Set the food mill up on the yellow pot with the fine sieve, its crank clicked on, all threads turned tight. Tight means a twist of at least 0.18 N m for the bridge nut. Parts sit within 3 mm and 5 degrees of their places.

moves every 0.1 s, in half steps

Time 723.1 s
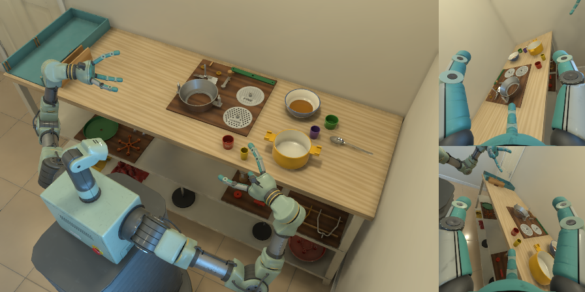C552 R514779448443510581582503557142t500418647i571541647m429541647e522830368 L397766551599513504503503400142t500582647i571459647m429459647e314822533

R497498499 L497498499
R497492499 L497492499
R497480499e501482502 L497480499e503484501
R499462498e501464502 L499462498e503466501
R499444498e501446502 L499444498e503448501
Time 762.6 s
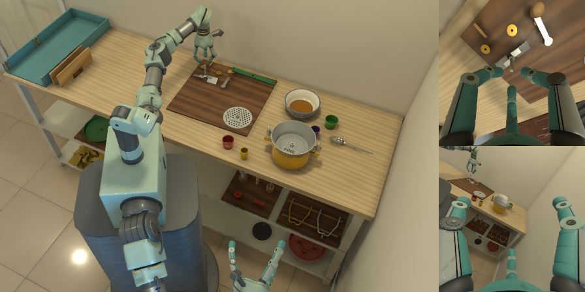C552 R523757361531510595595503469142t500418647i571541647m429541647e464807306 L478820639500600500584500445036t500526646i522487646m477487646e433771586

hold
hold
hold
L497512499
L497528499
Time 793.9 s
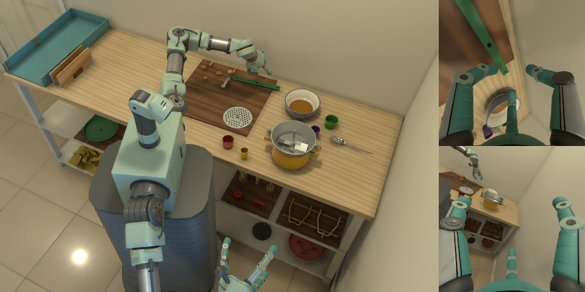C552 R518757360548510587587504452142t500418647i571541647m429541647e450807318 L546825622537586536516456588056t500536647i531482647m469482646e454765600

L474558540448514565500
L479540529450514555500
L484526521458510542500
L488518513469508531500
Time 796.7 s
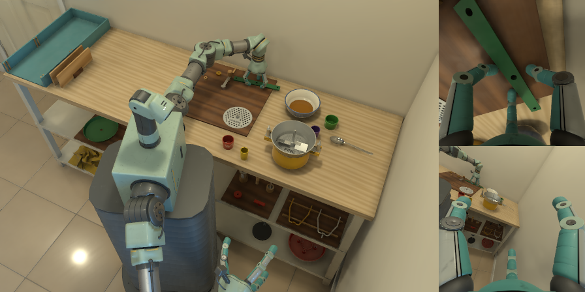C552 R518757360548510587587503452142t500418647i571541647m429541647e450807318 L541850628500600500534500594055t500536647i531482646m469482646e479780596

Lt500496502i496503501
Lt500496502
L498500501t500496502i497502501
Lt500495501m501500500
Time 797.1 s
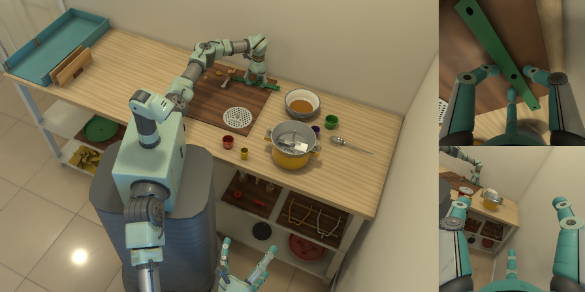C552 R518757360548510587587503452142t500418647i571541647m429541647e450807318 L541850628500600500534499594047t500531649i528484647m472484647e479780596

Lt500495501
Lt500495501
Lt500494501
Lt500494500
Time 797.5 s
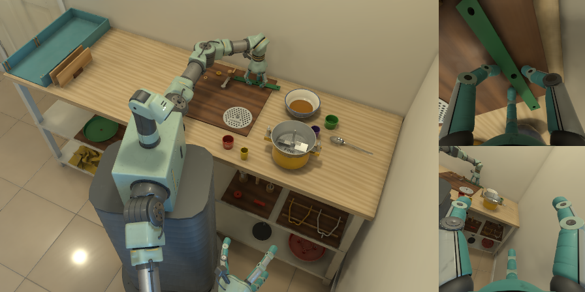C552 R518757360548510587587503452142t500418647i571541647m429541647e450807318 L542849628501600501534499594045t500528651i527484648m472484647e479780596

Lt500492499
hold
hold
Lt500507495i499500499m501501499
Lt500510495i500500499m500501500
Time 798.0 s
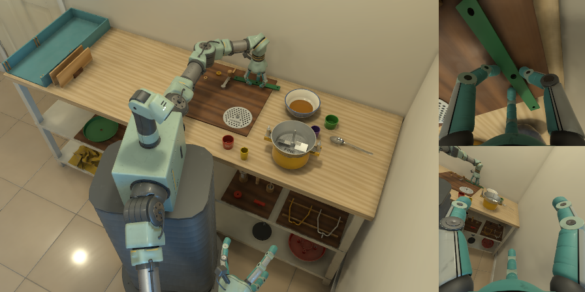C552 R518757360548510587587504452142t500418647i571541647m429541647e450807318 L542850628500600501534499594042t500524649i527484647m473484647e479780596

Lt500510495m500501500
Lt500505499
Lt500500501
L497498499500502500500
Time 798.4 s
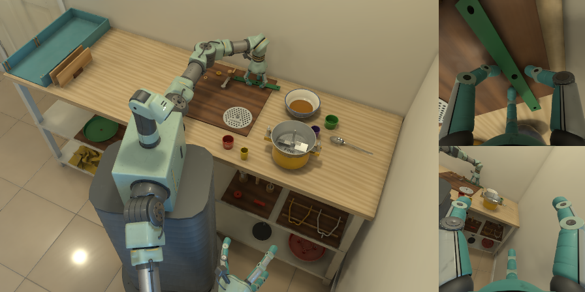C552 R518757360548510587587503452142t500418647i571541647m429541647e450807318 L541850628500600500534500594048t500533645i527484646m473485647e480780596

Lt500498501
hold
L498498501m499499500
hold
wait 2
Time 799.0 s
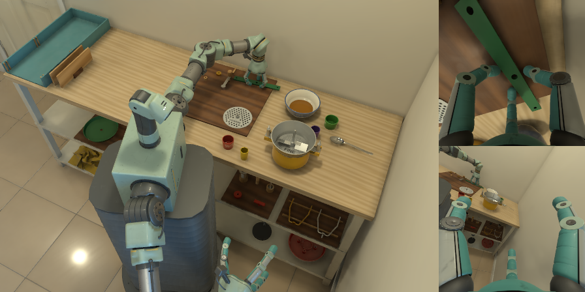C552 R518757360548510587587503452142t500418647i571541647m429541647e450807318 L541850628500600500535500594047t500531646i527484646m473484646e480780596

Lt500496500i496503500m504502500
hold
Lt500496500
Lt500496500i496502500m504502500
Lt500497499i496502499m504502499
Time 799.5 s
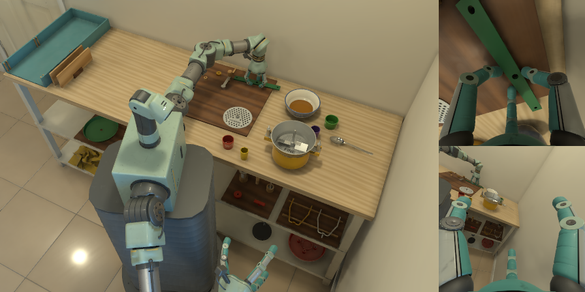C552 R518757360548510587587503452142t500418647i571541647m429541647e450807318 L541850628500600500535500594038t500527646i523487647m476486646e480780596

Lt500492497i490506496m510506496
Lt500488495i485509493m515509493
Lt500488495i486509493
Lt500487496i489508495m511508495
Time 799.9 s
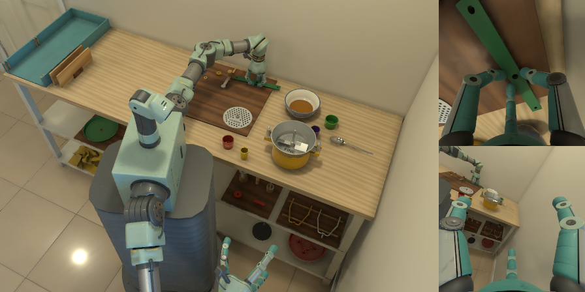C552 R518757360548510587587503452142t500418647i571541647m429541647e450807318 L542850628500600500535500594024t500525646i513489643m487489643e480780596

Lm506508497
Lt500486495i496508497
Lt500489496i499507499m501507499
Lt500492497i503506500m497505500
Lt500494498i506504501m494504501
L499500496t500496498i509503502m491502502
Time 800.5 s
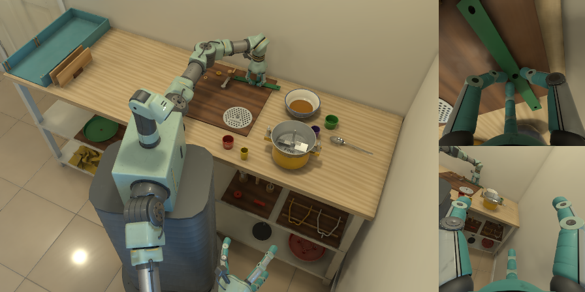C552 R518757360548510587587503452142t500418647i571541647m429541647e450807318 L542850628500600500535500594022t500525646i512489643m488489643e480780596

L498500484500502500500t500497499i509502503m491502503
L499500468500506500500i507501502m493501502
L497500454500508500500t500494498i499502499m501502499
L498500445500508500500t500490497i493504497m506504497
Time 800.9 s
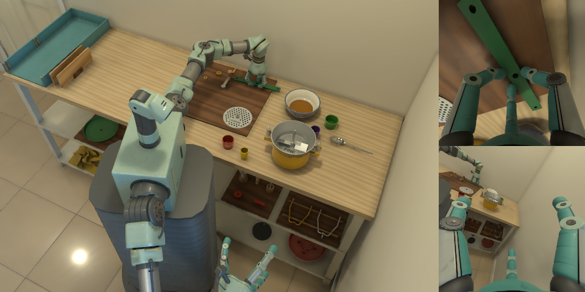C552 R518757360548510587587503452142t500418647i571541647m429541647e450807318 L542850625500600501537500593028t500526647i517490645m483489645e478779596

L499500442500508500500t500489496i492505496m507505497
L499500442498508501500t500488496i491506496m508506496
L501500440498510501500t500489496i495506497m505506497
L499500441498510501500t500492497i500504499m501505499
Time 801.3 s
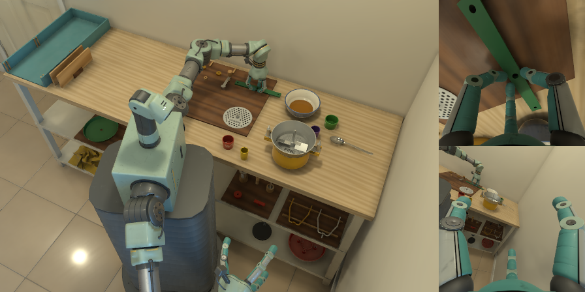C552 R518757360548510587587503452142t500418647i571541647m429541647e450807318 L542850616500600500541500591023t500525646i512489643m487489643e475778597

L499500441500510500500t500494498i504503501m497503501
L499500442500508500500t500495499i506503502m495502502
L499500442500508500500t500496499i507502502m493502502
L499500442499508498500t500497499i507501502m493501502
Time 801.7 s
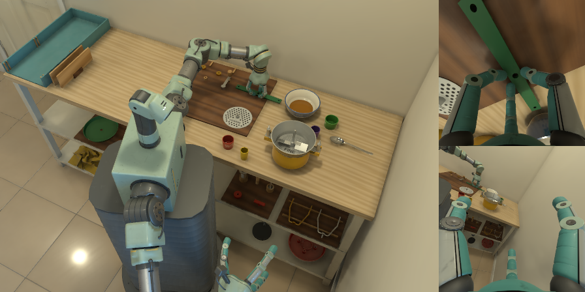C552 R518757360548510587587503452142t500418647i571541647m429541647e450807318 L542850607500600501545499589026t500526647i515490644m485489644e474777598

L499502441497510499500i505500502
L499502441498510501500t500497499i503499501m496499501
L499500441498510501500i501500500m498500500
L499500441500508500500t500495498i499501499m500501500
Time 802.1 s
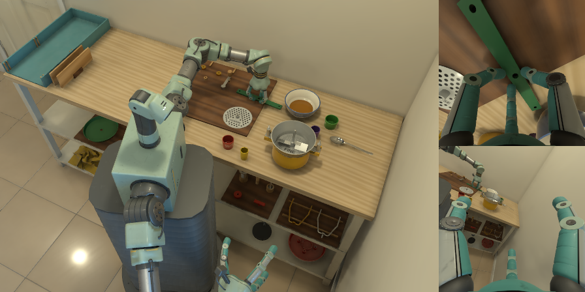C552 R518757360548510587587503452142t500418647i571541647m429541647e450807318 L542850598500600500550500587030t500526647i518489645m482488645e473776598

L499500442500508500500t500493498i496503499m503503499
L499500442500508500500t500490496i493505497m507505497
L500500444498508501500t500489496i491506496m508506496
L500500449498508501500t500491497i494505497m506505497
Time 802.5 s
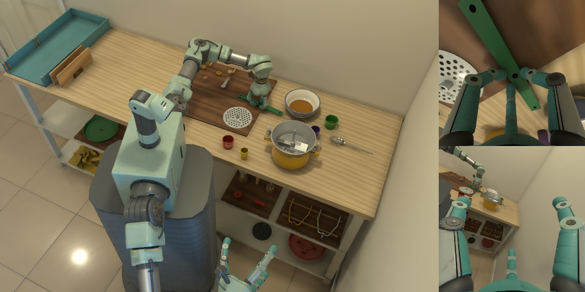C552 R518757360548510587587503452142t500418647i571541647m429541647e450807318 L542850589500600501554499584024t500525646i514489644m485489644e474777598

L499500464t500495498i501502500m499503500
Li503502501m497503501
L498500490t500496499i504502501m496502501
Lt500496499i505502501m495502501
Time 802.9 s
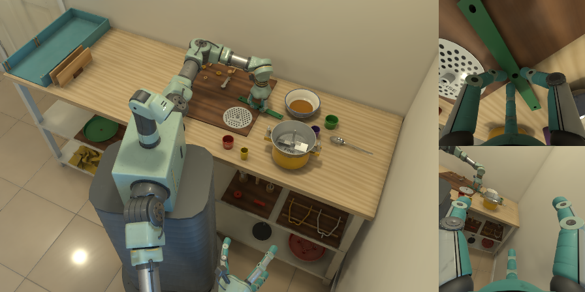C552 R518757360548510587587504452142t500418647i571541647m429541647e450807318 L542850585500600500556500583024t500525646i514489644m486489644e474777598

hold
Lt500496499i505501501m496501501
Lt500498499i501500500m499501500
Lt500499500i498500500m501500500
Lt500501500i499499500m500499500
Lt500503500i501499500m498499500
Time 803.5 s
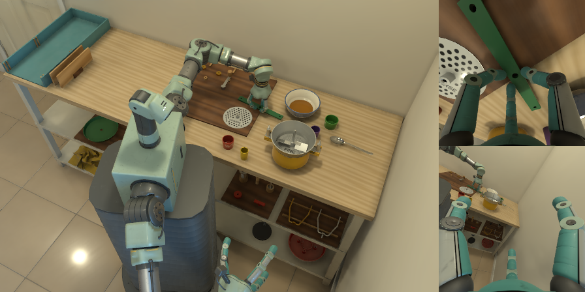C552 R518757360548510587587504452142t500418647i571541647m429541647e450807318 L542850585500600500556500583028t500527647i516489645m484488644e474777598

Lt500504500i503498500m497498500
Lt500506500i509496501m492496501
Li509496502m492497502
L498498501t500503500i508497502m493497502
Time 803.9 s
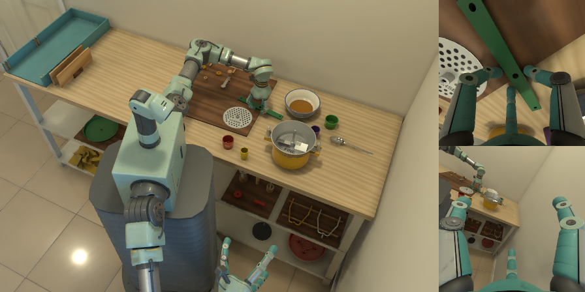C552 R519757360548510587587504452142t500418647i571541647m429541647e450807318 L542850585500600500556500583042t500533647i523485646m477485645e474777597

Li505498501m495499501
Lt500499500m497499501
hold
Li501500500
L503496497m499500500
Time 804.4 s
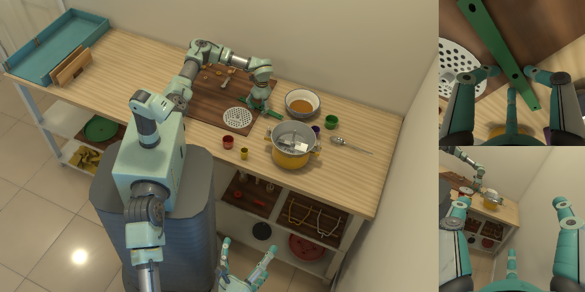C552 R518757360548510587587503452142t500418647i571541647m429541647e450807318 L542850585500600500556500583047t500532647i527484646m473484647e474777597

L513494489
L524492480500502500500
L535492474
L540494470
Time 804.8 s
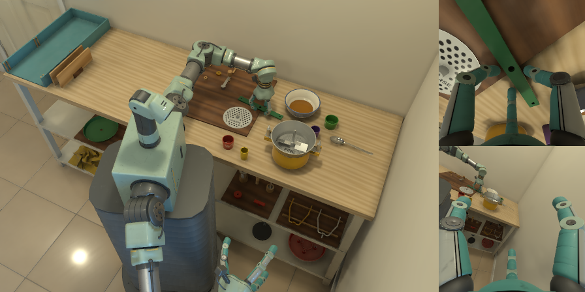C552 R518757360548510587587503452142t500418647i571541647m429541647e450807318 L546850582500600500556500583047t500532647i527484646m472484647e477779597

L544498468500502500500
L537502473e543514484
L523510483e532510488
L512510491e519504493
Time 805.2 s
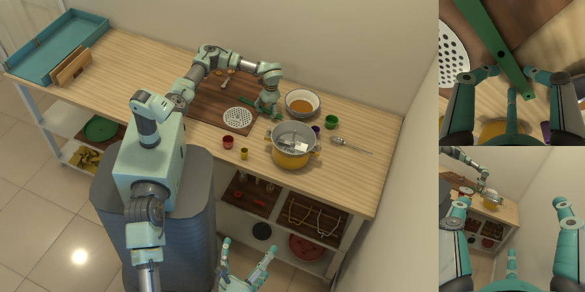C552 R519757360548510587587504452142t500418647i571541647m429541647e450807318 L552850578500600500557500582047t500532647i527484646m472484647e484782594

L502508495e509504496
Le503508497
hold
hold
